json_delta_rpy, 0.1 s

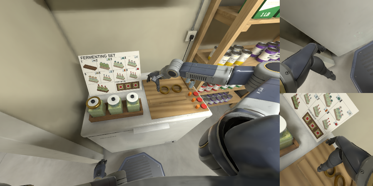R 536 -226 978, -1 0 -100, 94 33 -1, 96, tips 15 -9 124, 24 102 125, 7 102 125, -10 40 66, -22 39 59. L 171 236 521, 0 0 -100, -100 1 0, 96, tips 15 12 123, 21 -106 124, 4 -106 125, -13 -107 122, -28 -104 102. Base. Head -14 52. Camera 105 -20 1482, 60 -15 -79, -25 -97 0

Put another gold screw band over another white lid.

{"right": {"position": {"x": 2.7, "y": -18.8, "z": -11.1}, "rotation": {"roll": 0.1, "pitch": 0.1, "yaw": 4.1}}}
